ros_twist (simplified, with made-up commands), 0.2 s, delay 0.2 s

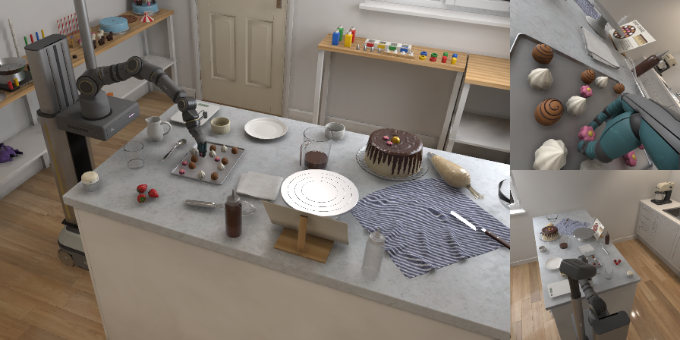R 681 -92 17, 0 0 -100, 78 -62 0, 10, tips 13 23 104, 13 55 105, 5 37 56. Base. Camera 1580 -1644 1162, -32 76 -57, 92 39 1

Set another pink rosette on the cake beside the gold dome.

twist: {linear: {x: -0.006, y: 0.011, z: 0.135}, angular: {x: 0.00, y: 0.00, z: 0.02}}
gripper: {position: 0.000}
thumb: {thumb_x: 0.000, thumb_y: 0.000, thumb_z: 0.000}
index: {index_x: 0.000, index_y: 0.000, index_z: 0.000}
middle: {middle_x: 0.000, middle_y: 0.000, middle_z: 0.000}
cmd_vel: {linear: {x: 0.000, y: 0.000}, angular: {z: 0.00}}
